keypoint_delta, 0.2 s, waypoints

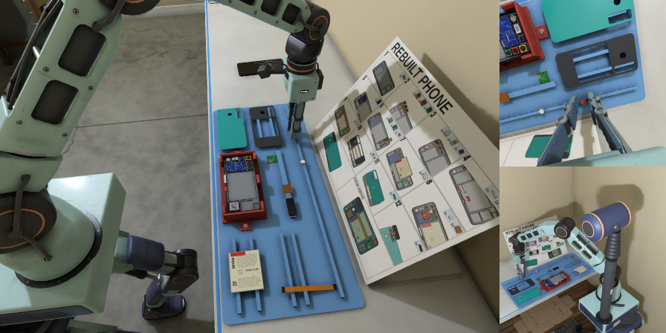R 100 545 573, 0 100 0, -11 0 99, 23. Camera 578, -2 78 63, 100 3 0

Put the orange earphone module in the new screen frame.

R500505500
